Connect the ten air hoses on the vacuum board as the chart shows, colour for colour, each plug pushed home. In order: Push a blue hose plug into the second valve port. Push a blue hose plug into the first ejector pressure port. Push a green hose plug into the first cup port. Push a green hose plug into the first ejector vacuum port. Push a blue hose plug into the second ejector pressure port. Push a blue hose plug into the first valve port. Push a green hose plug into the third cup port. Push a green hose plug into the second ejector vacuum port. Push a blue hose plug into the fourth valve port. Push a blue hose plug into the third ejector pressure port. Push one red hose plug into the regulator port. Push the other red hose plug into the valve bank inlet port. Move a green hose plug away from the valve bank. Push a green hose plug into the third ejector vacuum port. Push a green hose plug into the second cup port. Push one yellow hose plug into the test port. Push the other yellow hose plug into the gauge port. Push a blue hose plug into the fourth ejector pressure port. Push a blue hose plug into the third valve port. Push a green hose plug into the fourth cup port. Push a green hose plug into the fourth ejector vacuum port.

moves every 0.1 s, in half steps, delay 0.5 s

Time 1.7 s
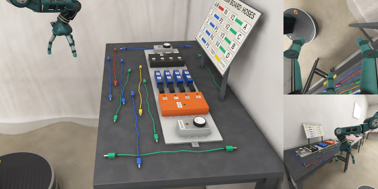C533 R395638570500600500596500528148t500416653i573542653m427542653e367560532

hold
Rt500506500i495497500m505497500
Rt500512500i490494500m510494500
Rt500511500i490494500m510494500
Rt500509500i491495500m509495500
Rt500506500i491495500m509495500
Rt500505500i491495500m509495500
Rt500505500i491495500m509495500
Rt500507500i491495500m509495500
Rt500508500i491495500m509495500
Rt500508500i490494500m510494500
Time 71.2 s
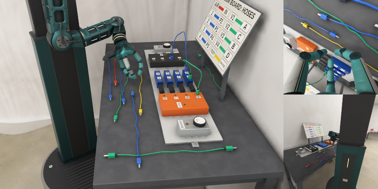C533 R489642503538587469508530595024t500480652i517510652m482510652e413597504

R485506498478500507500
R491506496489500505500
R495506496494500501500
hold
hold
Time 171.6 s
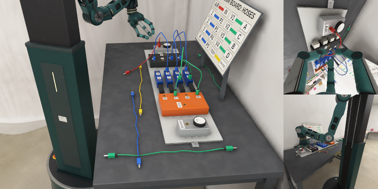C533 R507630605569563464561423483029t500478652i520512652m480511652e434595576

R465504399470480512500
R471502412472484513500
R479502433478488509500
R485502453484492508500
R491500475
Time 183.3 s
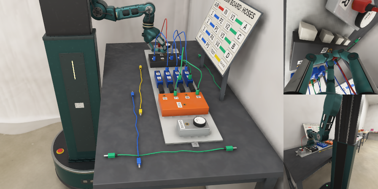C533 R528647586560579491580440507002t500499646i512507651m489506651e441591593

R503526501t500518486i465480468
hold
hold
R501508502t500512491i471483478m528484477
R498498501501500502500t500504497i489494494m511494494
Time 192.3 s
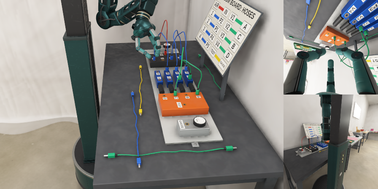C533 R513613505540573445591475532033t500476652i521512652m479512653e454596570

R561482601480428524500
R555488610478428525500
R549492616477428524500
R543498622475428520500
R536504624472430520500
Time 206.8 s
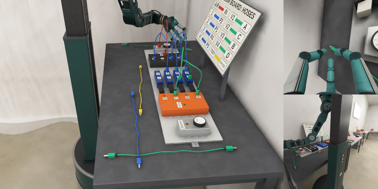C533 R560648630564569467438572532025t500479653i518510653m482510652e485602597

hold
R504504500
R511510495
R521518492500502500500
R529524489
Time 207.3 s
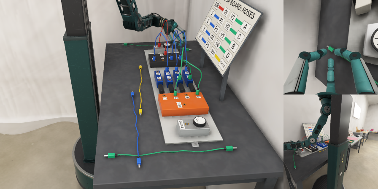C533 R560651630564569467438572532025t500479653i518510653m482510652e485608597

R530526488
R524522490500502500500
R517516494t500504500i496498500m503498500
R508512497t500505500m504498500
R502508499t500505500i495497500
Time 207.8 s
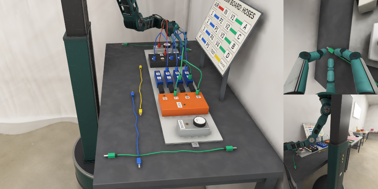C533 R563654629564569466439572533025t500479653i518510653m482510652e486607597

R500506500t500505500i495497500m504498500
R500504500t500505500i495497500m504498500
R500506500i498499499m501500499
Rt500508495i488493492m512493493
Rt500516489i477486483m523487484
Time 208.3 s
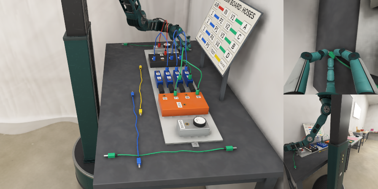C533 R568659627563569466439572533018t500483653i515509653m484509652e490605600

R500506500t500521485i470482475m530483477
R499504498t500520485i464479467m536479468
Ri463479464m537479466
Rt500516489i463479464
Rt500514490i463479464m537479465
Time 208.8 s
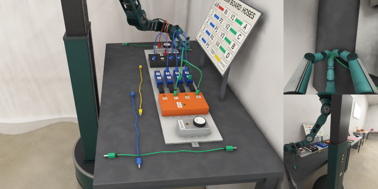C533 R568659627564569466439572533008t500492650i512507652m487508652e491604601

R499504498t500513491i462479464
R499494498i462479464m538479465e499492498
R499480498e499476498
R500462500t500512492i462480463m538480464e499464498
R499450498i462480463m538480464e497462495
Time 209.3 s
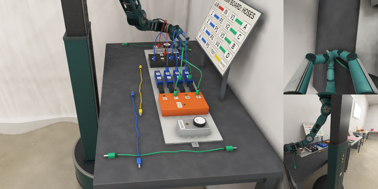C533 R568659627564569466440572533001t500500644i511506651m488507651e491604601

R499450498t500511493i462480463m538480464e497460495
R499452498i461480463m538480464e498460497
R500456500i461480463m539480464e500458500
R500458500i461480462m539480463e500458500
R501460502t500510493i461481462m539481463e501456502
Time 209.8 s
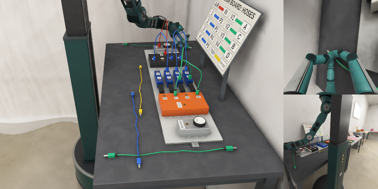C533 R568653627563569466439572533001t500500644i510506651m488507651e490600601

R500460500t500510494i461481463m539481464e501458502
R500460500t500509494i461481463m539481464e500458500
R500462500i461481463m539481464e501458502
R500472500t500508495i461482463m539482465e504454507
Ri461482463m539482465e504472507
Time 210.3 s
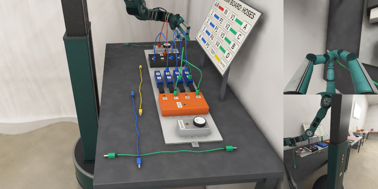C533 R567641627563569466439572533001t500501644i510506651m488507651e490589600

Rt500507496i461482463m539482465
Ri461482463m539483465
Rt500506496i462483464m538483465
Rt500506497i462483465m538483466
R499498498501500502500t500505497i462483464m538483465
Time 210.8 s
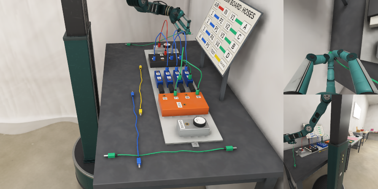C533 R567632627563569466439572533001t500501645i510506651m488507651e490578600

R492490495507504503500t500505498i461483463m539483464
R484480493513506506500i461483464m539483465
R466470498524506511500t500504498i461483464m539483465
R443462503532504518500t500504498i462484466m538484467
R425458505538498523500t500503499i463485467m537485468
R416456506541492528500t500502500i463485467m537485468
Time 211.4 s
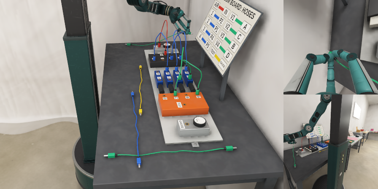C533 R567632627563570466439572533001t500501645i511506651m488507651e490577600

R411454504543488534500i462484466m538484467
R402450502543480539500t500502500i462485467m538485467
R394448500545472545500t500501500i463485468m537485469
R389450496543464549500i463486468m537486469
R391448493542460552500i463486468m537486469
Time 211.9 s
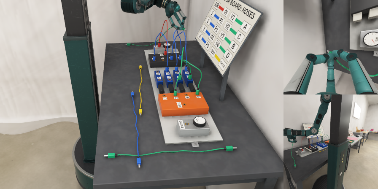C533 R556625627552583482432553550001t500500645i511506651m488507651e482584588

R398450488542458552500t500500501i463486468m537486469
R410450474542458552500i463486467m537486468
R428450453542460552500i463486467m538486468
R454454430542470544500t500500501i463486468m537486468
R485468412535488530500i463486468m537486469
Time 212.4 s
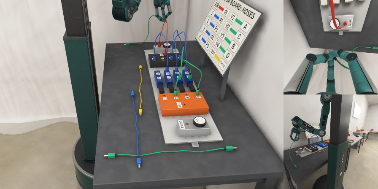C533 R528612629517595526411503545001t500500646i511506651m488507651e474589571

R507482401528504518500t500500501i463486468m537486469
R517498392518518510500t500499501i463486468m537486469
R520512386509530504500i463487468m537487469
R514524380500540500500i463487468m537487469
R506532378494548499500i463486468m537487469
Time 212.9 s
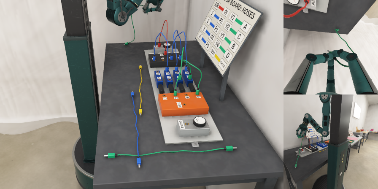C533 R505599620463575556412454504002t500499646i511506651m488507651e467589561

R493538379487554501500i463486467m538486468
R481542380482556504500i462486467m538486468
R468542381478556509500t500499501i462486467m538486468
R456540386475558516500i462486467m538486468
R444536391474558523500i462486467m538486468
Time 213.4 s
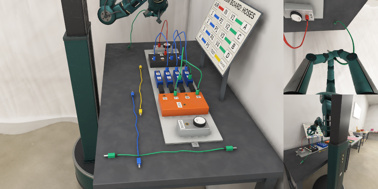C533 R508598591471562573416447512002t500498647i511506651m488507651e456588565

R433530393475558528500i462486466m538486467
R423522397475558532500i462486466m538486467
R415514402477558535500i462486466m538486467
R408506409478558537500i462486465m539486466
R404500414480558539500i461486465m539486466
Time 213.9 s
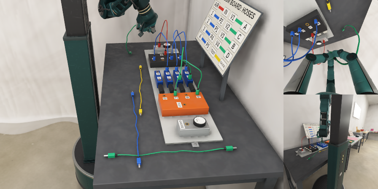C533 R503608560505572569437449559002t500498647i510506651m488507651e457586581

R402492422482562539500i461486465m539486466
R405484428483564541500i461486465m539486465
R444492434488564534500i461486465m539486465
R495508439489560521500i461486465m539486465
R549526455496544505500i461486464m539486465
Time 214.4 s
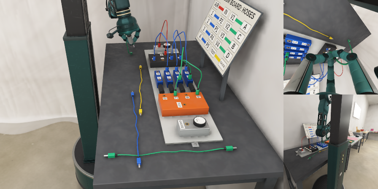C533 R483613534515587547490454588002t500498647i510506651m488507651e467587580

R591538471502524492500t500500501i461486464m539486465
R613544481507514484500i461486464m540486465
R618544485510514482500i461486464m540486464
R618542489510514482500i461486465m539486465
R619540494511516484500i461486465m539486465
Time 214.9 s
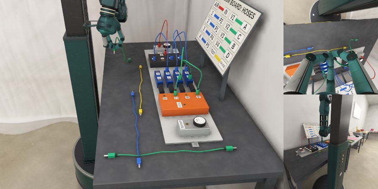C533 R467612516510595528551470581003t500498647i510506651m488507651e468589568

R619542498514518484500t500499501i461487465m539486465
R620544503515520486500i461487465m539487465
R607546506514522489500i461487465m539487465
R590548507514520491500i461487466m539487466
R561544507510516494500i461487465m539487466
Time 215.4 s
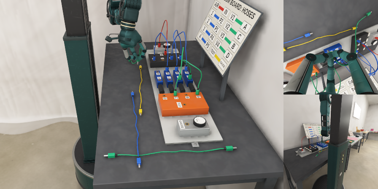C533 R495623511526591532560459569002t500498647i510506651m488507651e469589561

R534536505506510494500i461487465m539487465
R513524501502506496500i461487465m539487465
R504514500i461487465m539487465
R502508499501502497500i461487465m539487465
R500506500i461487465m539487465
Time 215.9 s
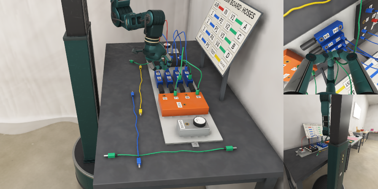C533 R524635512540584537565445552003t500497647i510506651m488507651e475588553

Ri461487465m540487465
Ri461487465m540487465
Ri461487465m540487465
Ri461487465m540487465
Ri461487465m539487465
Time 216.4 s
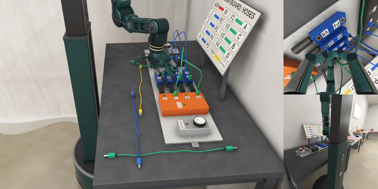C533 R529641512545581538566442547003t500497647i510506651m488507651e476588552

R500500500501500502500i461487465m539487465
R502502499507496503500i460487465m539487465
R502504499513490506500i460487465m539487465
R501506497510490505500i460487465m540487465
R499508498i460487465m539487465
R498510501501500502500i460487465m539487465
R499514503i461487465m539487465
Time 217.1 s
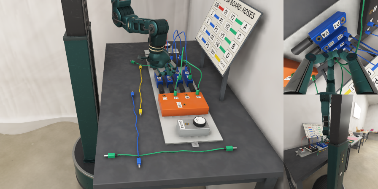C533 R529642513545581538567441546003t500497647i510506651m488507651e476588552

R501516502i461487465m539487465
R501516502i461487465m539487465
R501516502i460487465m540487465
R504520502i460487464m540486464
R504520502i460487464m540486464
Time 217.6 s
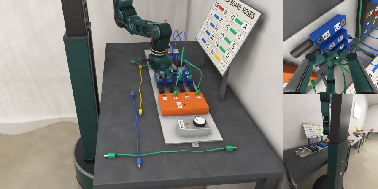C533 R529644513540580545566441546003t500497647i510506651m488507651e479587548

R503522505t500501500i460487463m540486463
R503524505t500518486i466480470m534480471
R505522504t500519485i465480469m535480470
Rt500519485i464479468m535480469
R505516504i464479467m536479468
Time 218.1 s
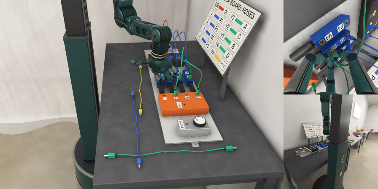C533 R529647513540579545566440546003t500497647i510506651m488507650e479587548

hold
Rt500516488
Rt500514490i468482473m532482474
R504508502t500506496i485491491m515491491
R501498502t500499500i499500500m500500501
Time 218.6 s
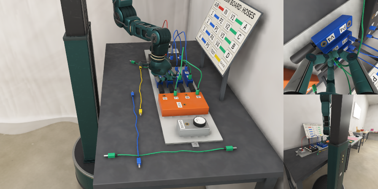C533 R529649512541579545565440546001t500500645i510506650m488507650e479587548

R500496500500500500500t500498500i501500500m499500500
R500496500t500499500i499499499m501499499
R500494500500500500500t500499500i499499499m501500499
R500488500t500497500i501500499m499501499
R498482497t500496501i502501499m498501499
R494476494t500499500i500500499m500500499
R487468487t500493503i503502500m497502500
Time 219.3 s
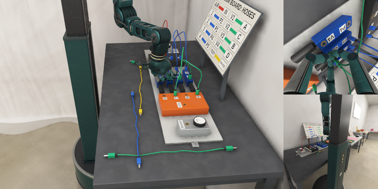C533 R529648512541579545566440546005t500499645i513507652m486508651e479587548

R480458479t500488505i504502501m497502501
R469448470498500497500t500486506m497502502
R458440467494498494500t500490504i503502501
R454456498484500489500t500494502i502501501
R456480542473502484500t500496501
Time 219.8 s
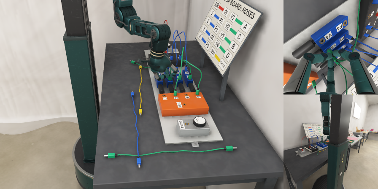C533 R528644512540580545566440546009t500496645i514508651m485509650e479587548

R461488574476508484500
R472484584484512489500
R484486572491512494500
R490490551495508496500
R494494525
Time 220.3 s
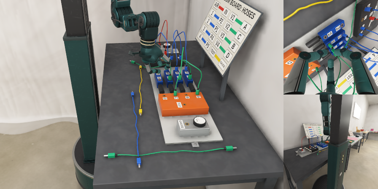C533 R518632507545581538562441551025t500480652i518510652m481511652e475588549

hold
hold
hold
B496500500
B487500500
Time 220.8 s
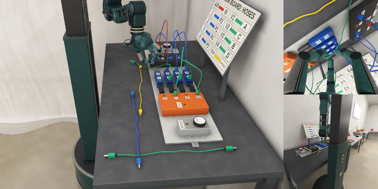C533 R513628524554581524562443553027t500478652i518511652m481511652e462588574

B477500501
R493498500 B466500501
B457500501
B448500501
B442500502
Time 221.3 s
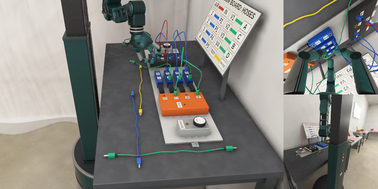C533 R512628524554581524562442553027t500478652i518511652m481511652e461588576

B436500502
B433500502
B431500502
B431500502
B432500501
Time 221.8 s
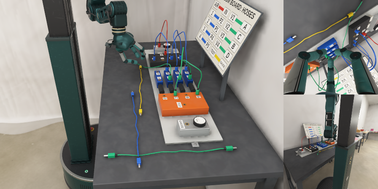C533 R490628522554581524562442553027t500478652i518511652m481511652e442588574

B436500501
B442500501
B448500502
B456500501
B466500501
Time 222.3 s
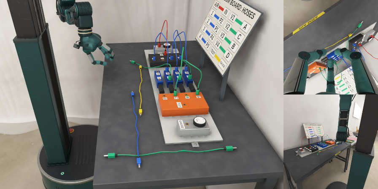C533 R454628519554580525562442554027t500478652i518511652m481511652e406588570

B476500501
B486500500
B497500498
B507500490
B516500479
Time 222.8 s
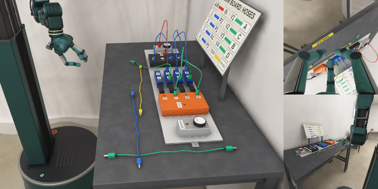C533 R426628516554580525561442554027t500478652i518511652m481511652e377588567

R504502500 B524499466
B531499455
R503500498500502500500 B538498446
B545497437
B550497430
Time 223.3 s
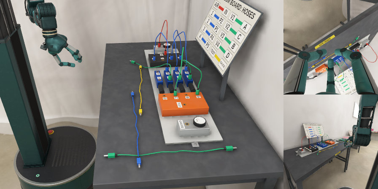C533 R423628515554580524562442553027t500478652i518511652m481511652e371588566

B553496427
R502502499 B556496423
B558496421
B557496421
B556496422
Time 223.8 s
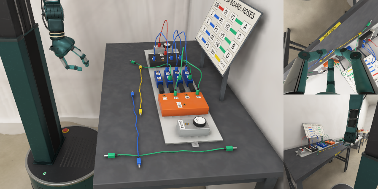C533 R434628503558580513571442539027t500478652i518511652m481511652e391588564

B553496426
B549496432
B544497439
B538498450
B531498459
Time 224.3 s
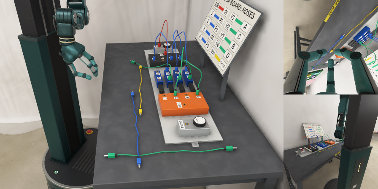C533 R448628483559580496580442517027t500478652i518511652m481511652e423588554

B523498468
B515499480
B507499492
R499498503
hold
